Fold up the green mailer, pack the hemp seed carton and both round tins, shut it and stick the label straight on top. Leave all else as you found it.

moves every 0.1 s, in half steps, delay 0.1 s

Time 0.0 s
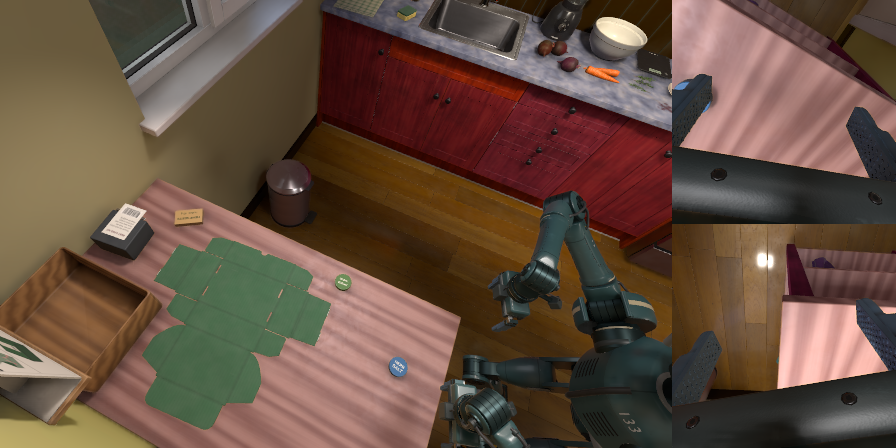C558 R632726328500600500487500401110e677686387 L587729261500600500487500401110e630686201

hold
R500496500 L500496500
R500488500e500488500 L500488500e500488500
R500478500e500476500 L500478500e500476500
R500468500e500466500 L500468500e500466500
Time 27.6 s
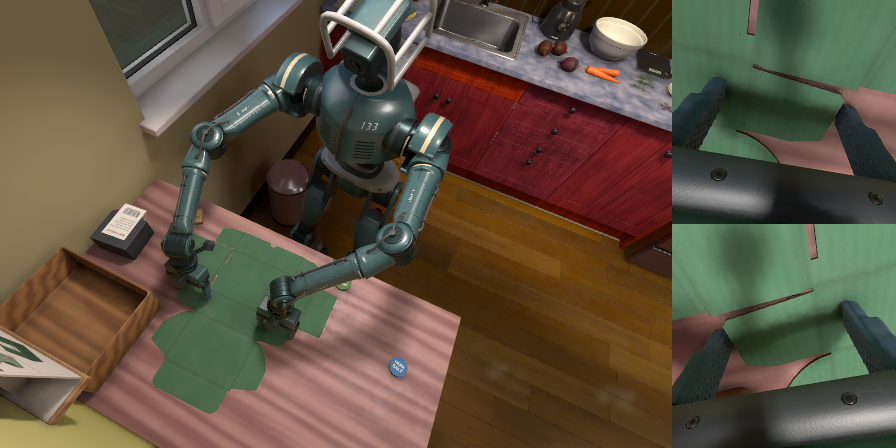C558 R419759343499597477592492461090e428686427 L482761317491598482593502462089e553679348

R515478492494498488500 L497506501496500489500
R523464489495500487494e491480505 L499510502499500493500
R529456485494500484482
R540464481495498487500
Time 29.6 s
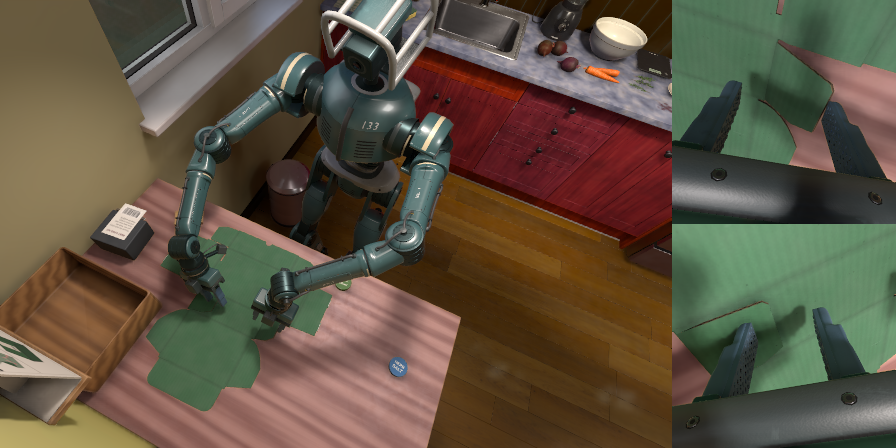C558 R437755334527590465585461465047e430690426 L476748319477596487591517464062e557674347

L418534541515504529487
L431572538517504528500e486558511
R494508495501500498500 L495508493502500501500
L503484479497498501503
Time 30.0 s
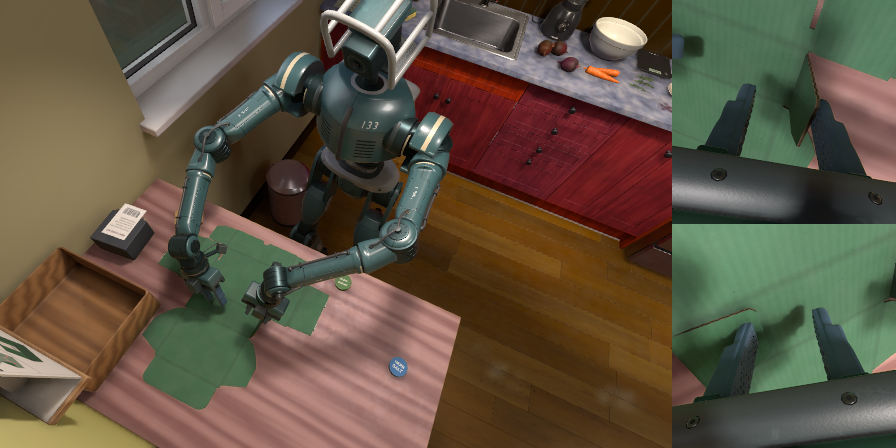C558 R438754335528590465585460465045e430690427 L469749323471595490590523463045e554675348

hold
R499506502500500500500
hold
hold
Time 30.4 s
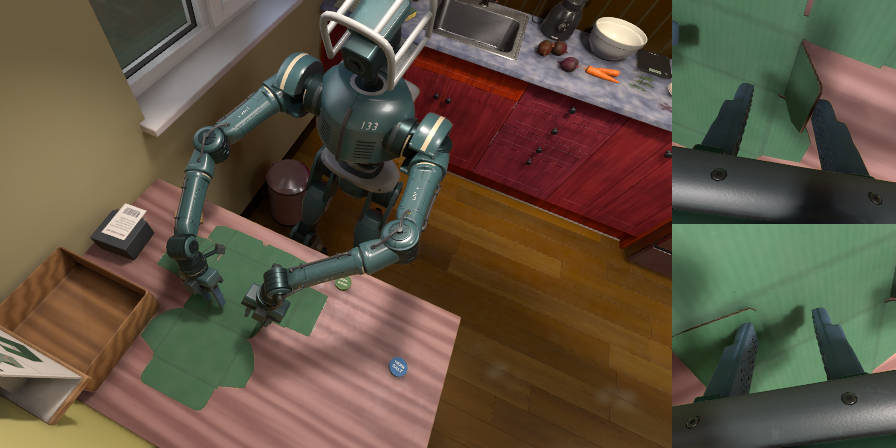C558 R437754334527590465585461465045e430689427 L469745320471595489590523463049e554674348

R500510500 L502504496
R500514500 L506508496503502499507
R500516500 L500516500
R500520500 L489524504501502498504
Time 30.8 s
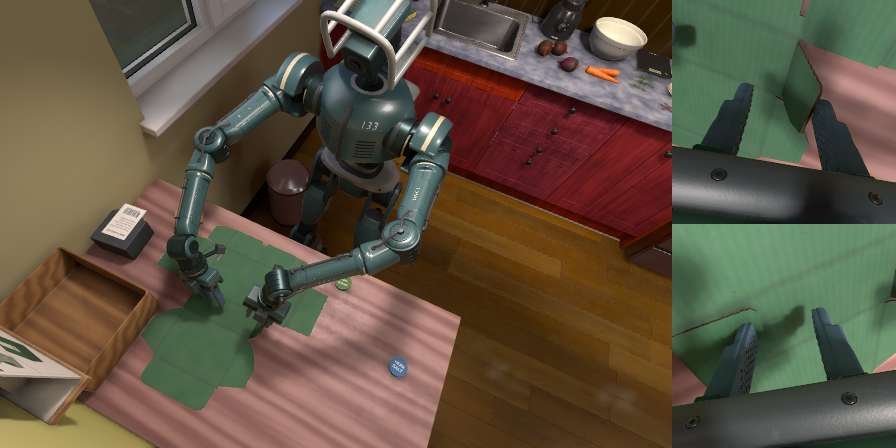C558 R437754334527590465585461465045e430690426 L470746320471595490590524463054e555675348

L470522512502502501500
L451512519504502506487
L448510520507500512500
L455520516509500518486
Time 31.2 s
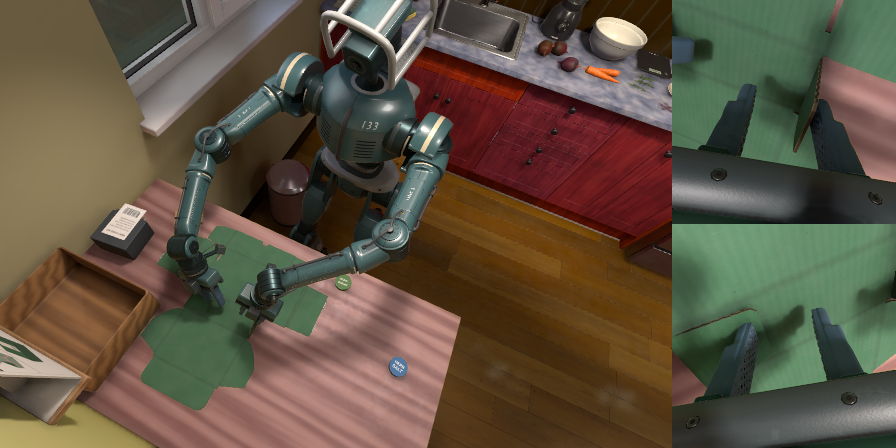C558 R437755334527590465585461465044e430690426 L463749323468594492589527462041e550678350

L468532511507500519500
L481538507507500517496
L493538501506500512500e508524502
R502520501 L499534497504500506500
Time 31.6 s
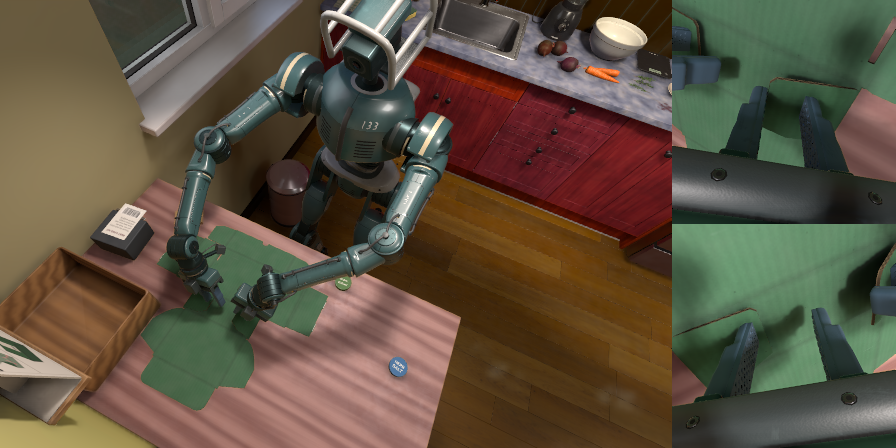C558 R437755334526590465585461465044e430690426 L457754326457590497585539464028e549685352

R512520503 L512524497
R526520506 L524510500
R540520508 L538510505
R548520510 L544508506
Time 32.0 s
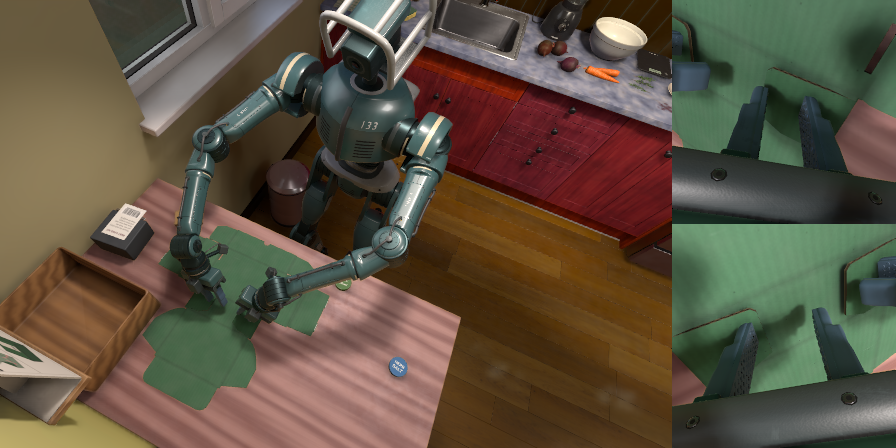C558 R439754335526590464585462465045e429689427 L460758327453588498583543465027e552687350

R542520509 L538508505
R531520508 L526508501501500498500
L515508501
R513520504
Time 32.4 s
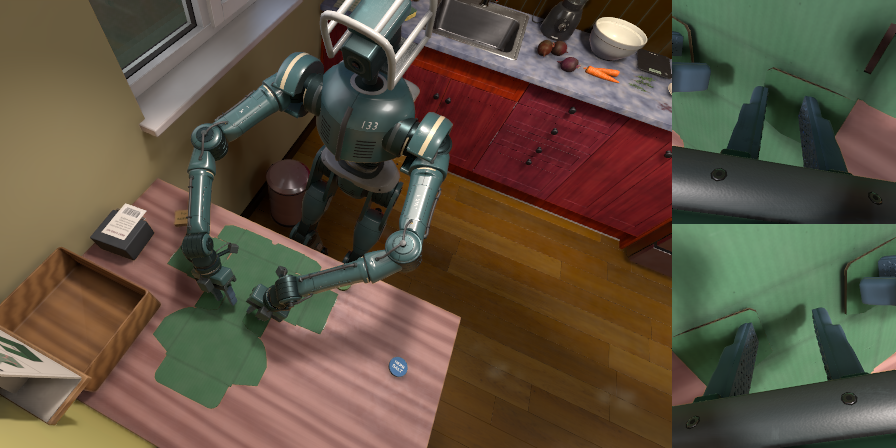C558 R445754335525590464586462465045e428689428 L466758328453588498583543465027e559685347

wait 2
R506514505 L503504499500498496503
R499508506 L501500498498498495511
R485494508504500497500 L496486500497500492500
R466480515505500503503 L494472499497500488521
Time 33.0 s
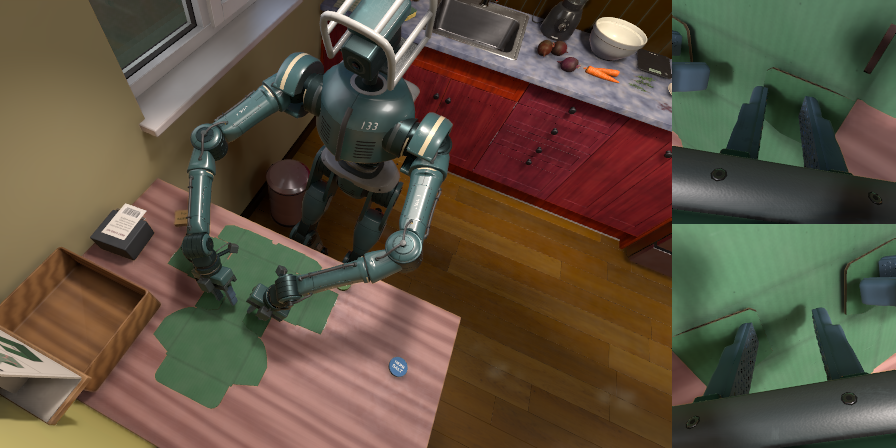C558 R445754336526590465586462465045e428689428 L466758328454589497584542465027e559684347

R445468522506500512500e481466513 L506462496493498483500
R442466532509500518509 L530462497492500479530
R456476559518498518500 L553474519499502475500e512458493
R479488585524496514512 L571490547507504472527e527460491
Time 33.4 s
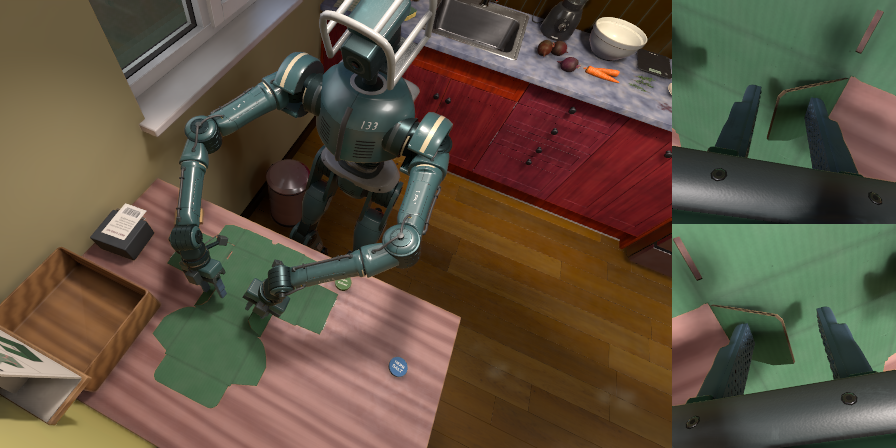C558 R435749341519593469588470463056e424683431 L468750327466594493588530464042e557677347

R498500606530496508500 L576500574515506474500e532474489
R514510620532496502514 L575508594521506475520e531488491
R518520624533496500500 L577520599525504476500e528498491
R516522620531496499510 L576524596524504478510e530504492
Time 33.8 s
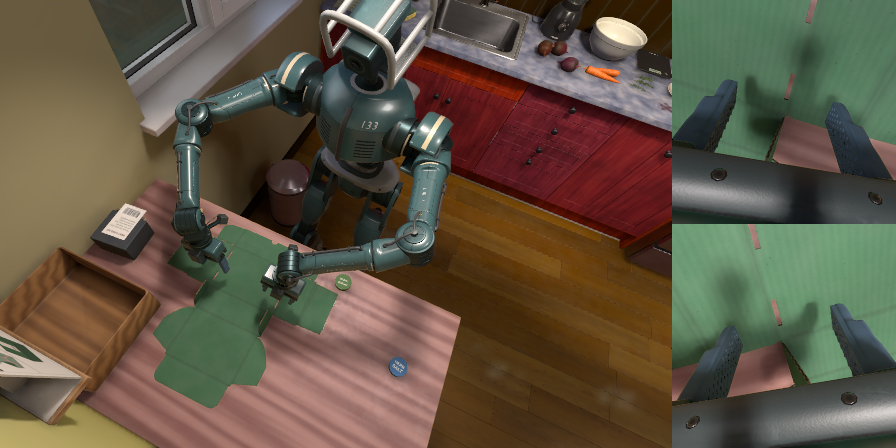C558 R434748363513599490591484462077e417678441 L484750342485599503591515462077e563671345

R512524610529496499500 L571524587522502482500e525510494
R511522594525498499503 L560522573519502484500e520510496
R506516565517498497500 L543516549512502488503
R503512539512498499500 L527512531509502491500
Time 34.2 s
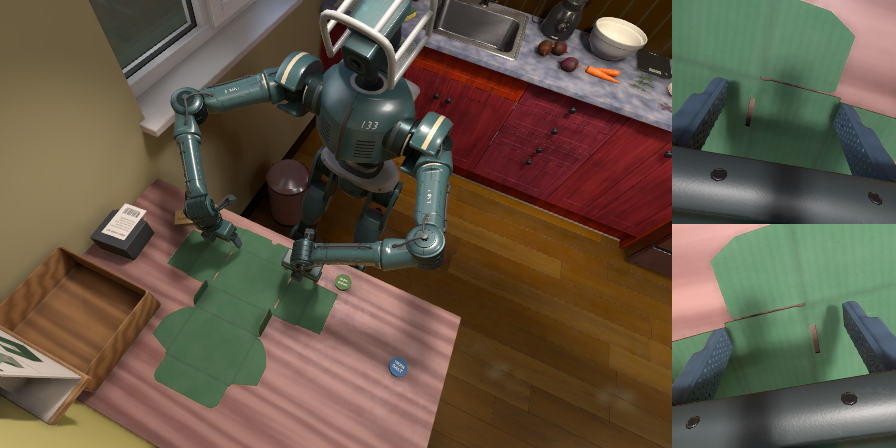C558 R436753385513599509592491461090e412677451 L498754359498598517592509463087e569672344

R503506517 L510506516
L502502505
hold
hold
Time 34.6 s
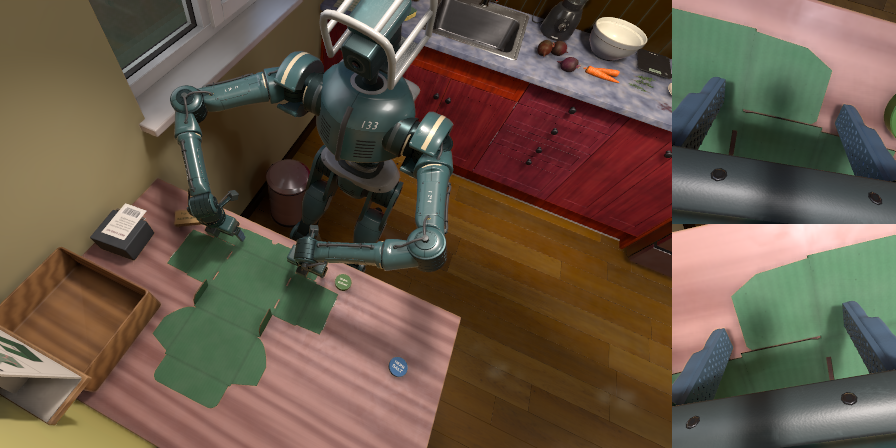C558 R437755392513598516592494462090e412678453 L503756365503597522592506462090e570673344

R500506500 L498506499
R497512501 L498512499
R497520501 L497520501
R499526502 L497526501
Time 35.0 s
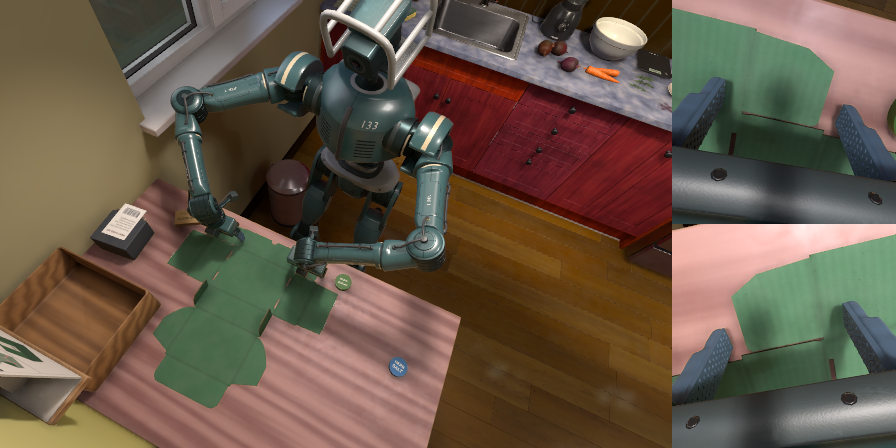C558 R437756392514598516592494462090e412678452 L503758365503597522592506462090e569674344

R499522502500502500500 L497522501
R500512500 L496512503
R508508497 L491508505
R514508493 L484508506
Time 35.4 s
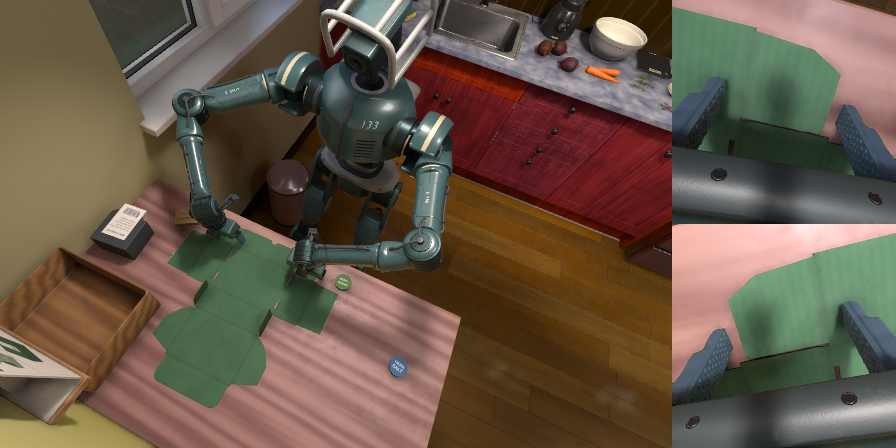C558 R437760392513598516592494461091e412680452 L502761365504598522592505462091e568676344

R519508493 L480506508
R519504493 L482504509
R515494496 L486492507
R511480496499498493500 L488478506504500506500
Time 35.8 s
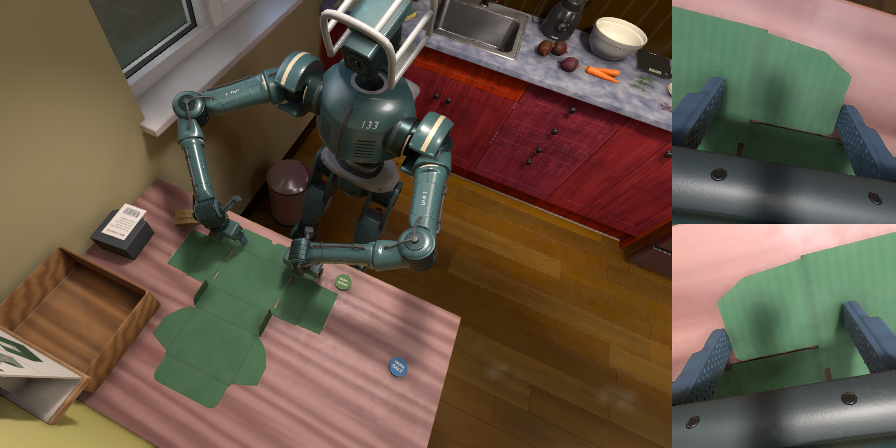C558 R439760391512598517592496461091e413680450 L500761366505598521592503462092e565677345

R517464493 L483462507
R521458492 L480456508e498474499
R513470495e497480501 L488470506
R499492502e497490507 L504490500
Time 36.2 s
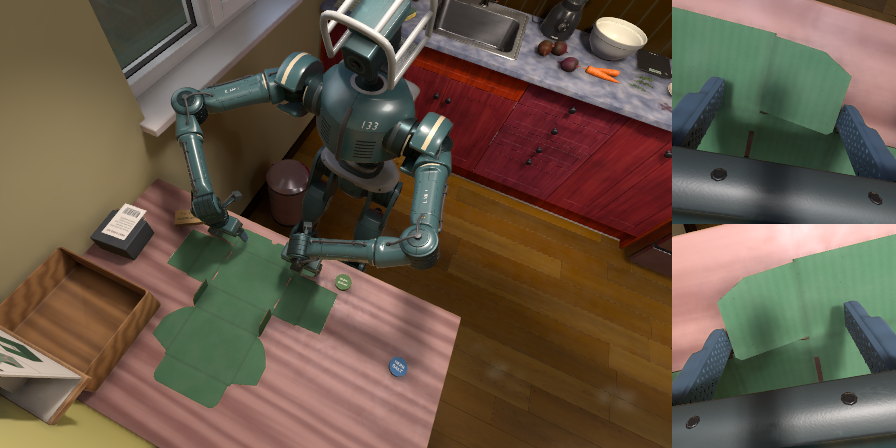C558 R440753391513598517592495461092e412678451 L499755366504597522592504462092e565673344

R480512508 L522512491
R467528513 L533528487
R475534510 L524536492
R488530506 L511532496
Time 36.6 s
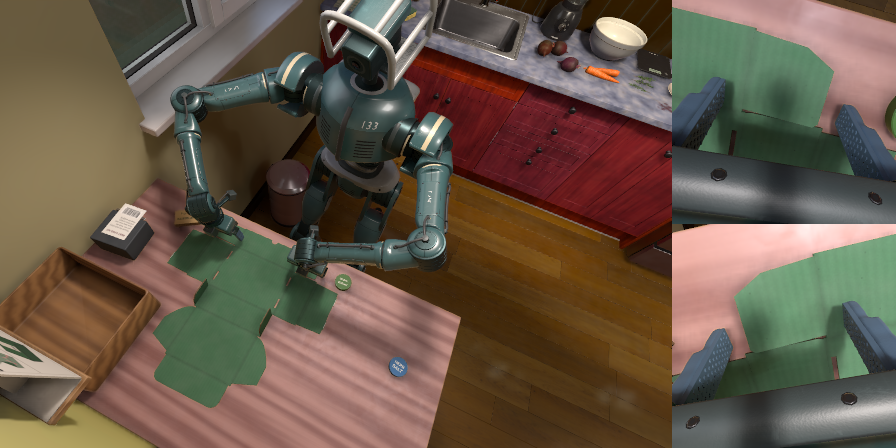C558 R435756393515598516592493461090e411678453 L504757365503597523592506462090e570674344

R497518501 L504518497
hold
hold
hold
R508502497 L494500504
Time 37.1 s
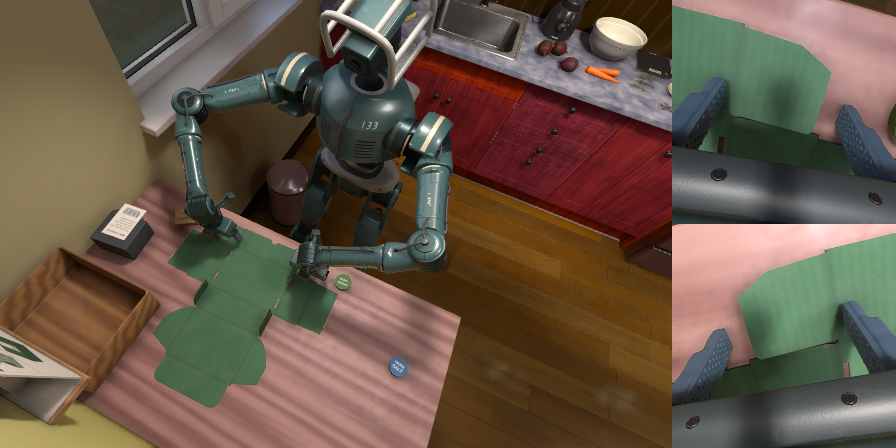C558 R435759393515598516592493461090e411680453 L504761364503597523592506462090e570676344

R513502495 L486502507
R521504492 L481504507499500497500
R522504491499500497500 L480504508496500494500
R520504492 L487504505494500488500
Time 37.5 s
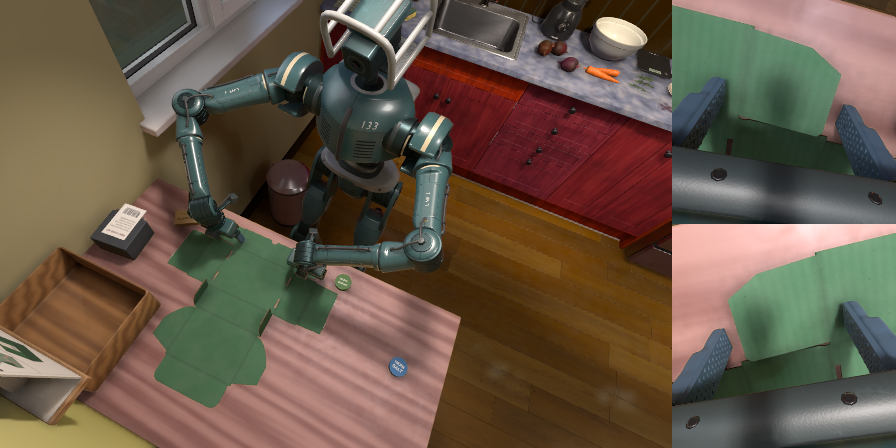C558 R437759392514598516592493461091e412680452 L502761365504597522592505462091e568676344

R515504496498500495500 L497504501493500486500
R511498496496500494500 L500506500496500489500
R511490496497500492495
R514472493496500489500 L501508498499500497500
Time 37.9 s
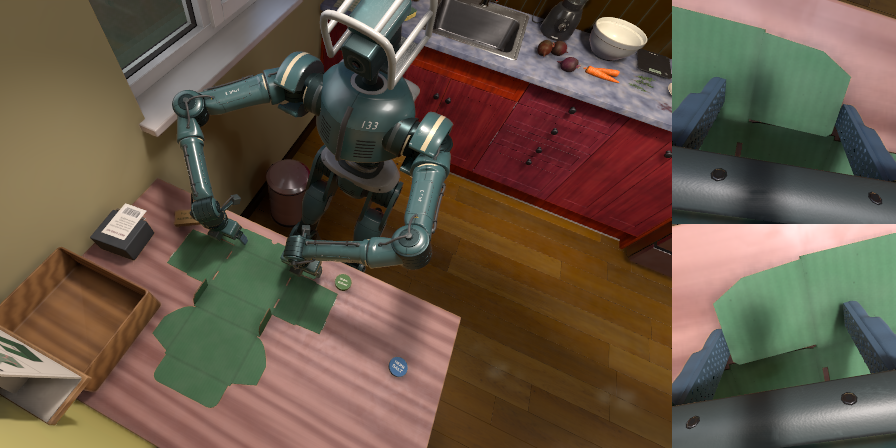C558 R439759392515598516592492461091e412680451 L501760366512598519592496462090e561676346

R522458491493500486492
R526452488492500480500e493484514 L500510500
R534454485492500476484
R540468481491500478500
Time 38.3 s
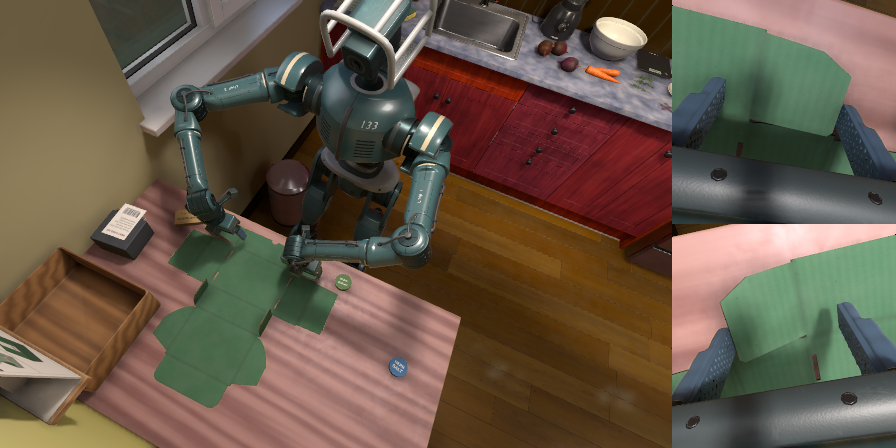C558 R441751391522597512591484461082e411678454 L501760366512598518592495461090e561676346

R550486479492498480480
R551504478493500486500
R553520477494500488488
R548536479493500486500
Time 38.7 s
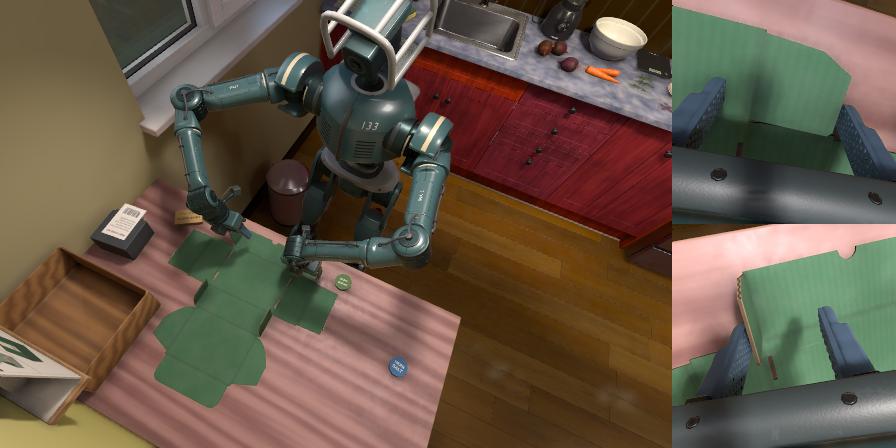C558 R450746387534594508588471463054e411679453 L501760366512598518592496461090e561676346

R535546483493500483500
R520540492495500487500 L499508502501500503500
R506528496497500492500e503512499 L496508503503500508500
R501514498 L494506504507500512500
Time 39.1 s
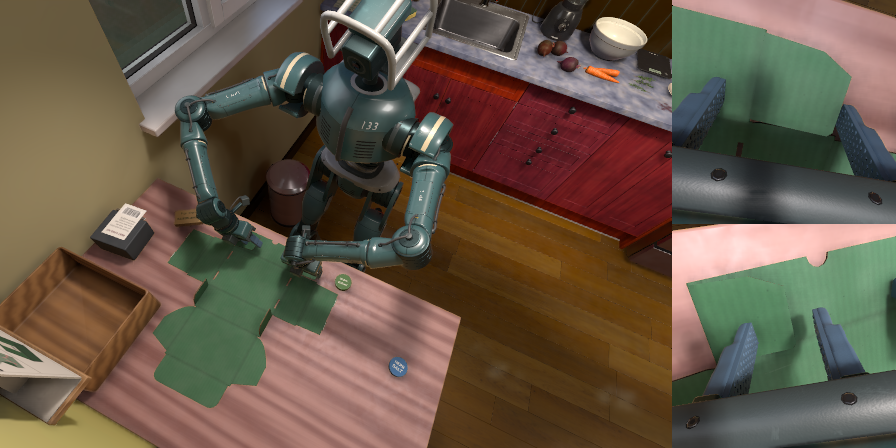C558 R458755383544590504585460465046e413685451 L501761366511598519592497461090e562676345

L491502505508500515500
L490492506507500514500e515496496
L488484506504500511495
L486470507506498512500
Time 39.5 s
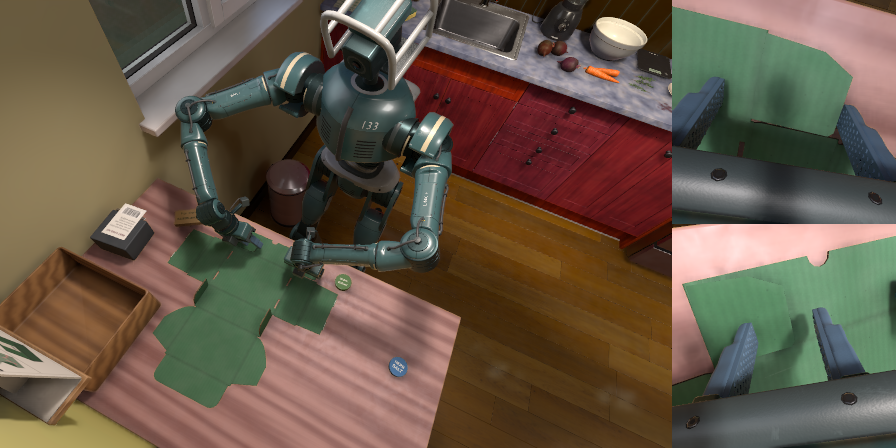C558 R458755383544590503584460465046e413685451 L501760366502597523592507461092e567676344

L479458508507498514492
L473452509508500520500
L464450514510500525484
L456462517510500525500
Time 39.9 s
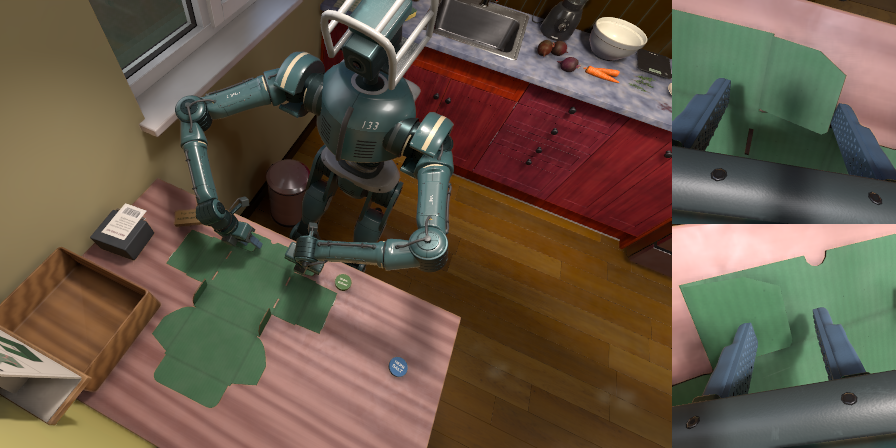C558 R458755383544590503585460464046e413685451 L499752367495596526592515463083e571673343

R506510501 L448484521509502522479
L445508522507502514500
L445522522506500512487
L450536521507498514500e470530508
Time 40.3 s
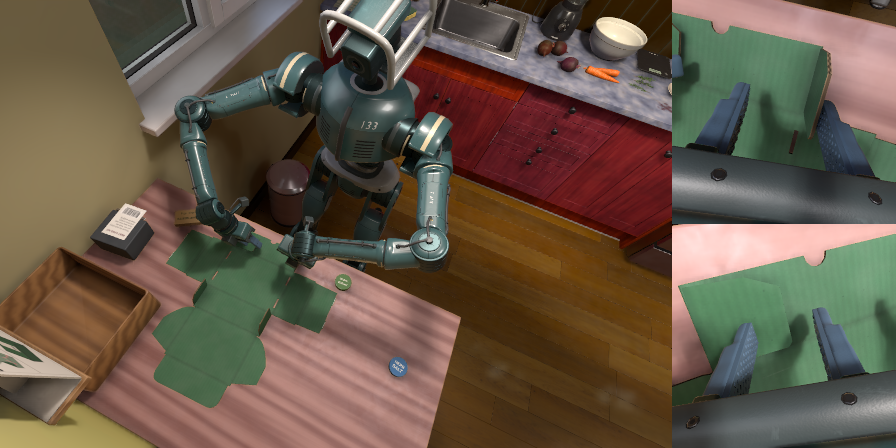C558 R458755383544590503585460465046e413685451 L489748371483594531588529463054e570675344

L464546516507500517500
L480540508505500513500
L492528503503500508500
L498514499
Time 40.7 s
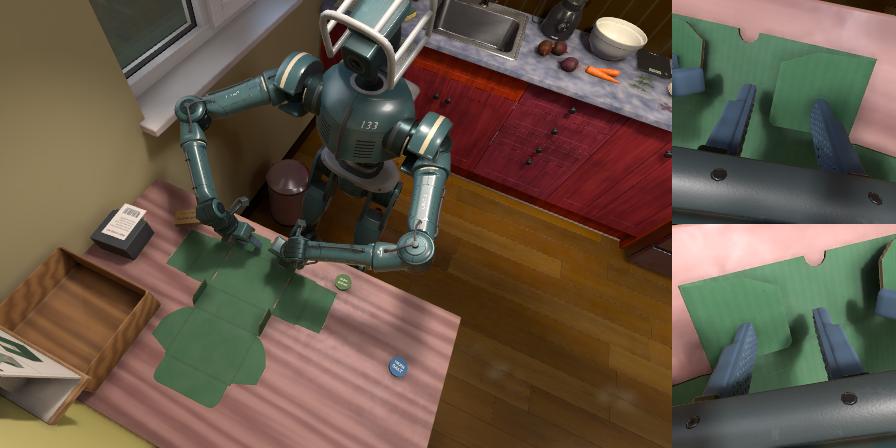C558 R458755383544590503585460465046e413685451 L481756375474590535585539465045e566682345

L498508499
hold
hold
R501500503503500499500 L501496498499498497500
R494488504503500504500 L504486495498498495503
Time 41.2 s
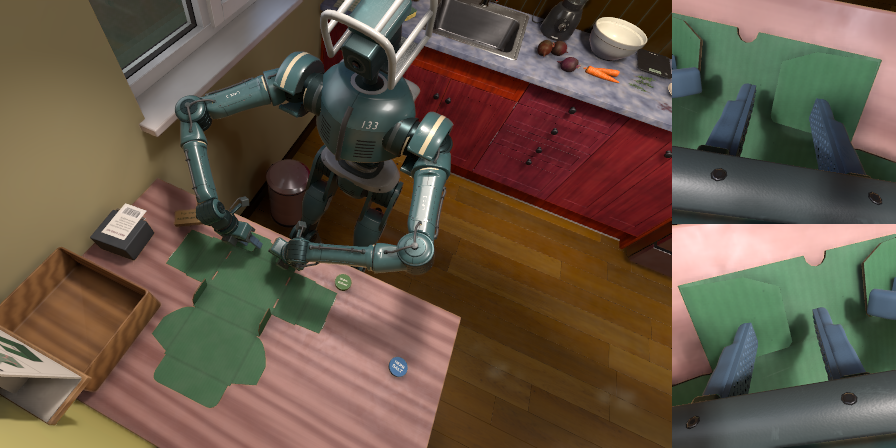C558 R458755383544590503585460465046e413685451 L481757375472589535585540465045e566684345

R476470508506498512500 L517468488494500488503
R455456510507498519503 L528454483491500482503
R445464494503496521500 L534450481487504481500
R443480475498488519500 L533452482485512484500
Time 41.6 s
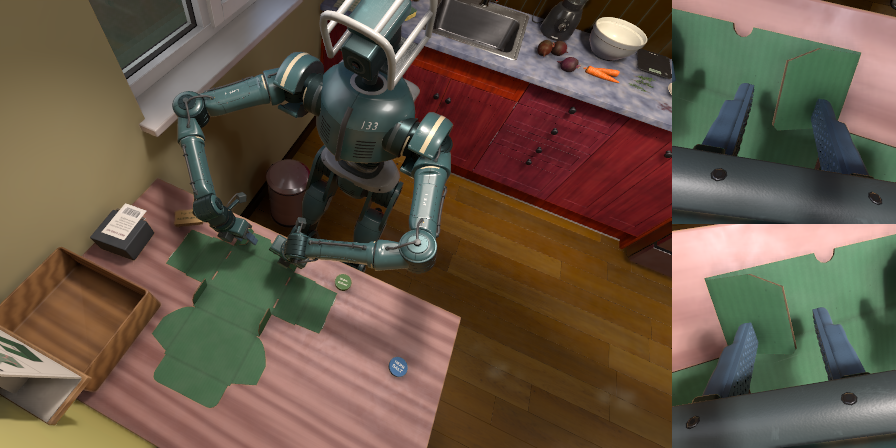C558 R453750385536593506588469464049e412680451 L484751372480593531588531464050e566677345

R454492452487478514500 L517454493484524492500e488452503
R472502438480466506495 L497460505483536499511
R483508439473452500500e516508468 L479478516481550502500
R493510446470442497494e513510477 L468496520480560504513
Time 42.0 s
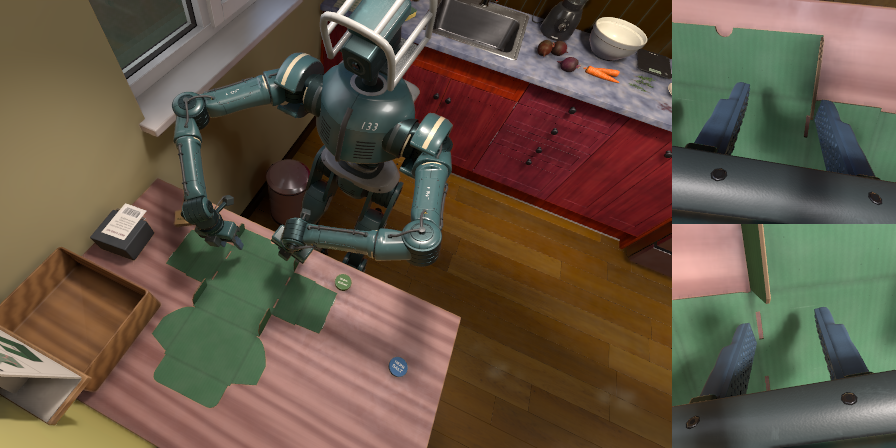C558 R443747375525597503595476482045e414679446 L488740371491597522582520446059e564668345

R502512450469436496500e513516477 L466510519481566507500
R509512449469434496497 L467518518484568506514
R523512447469436496500 L473526514486568502500
R535512446467436495497 L478534509488570501516
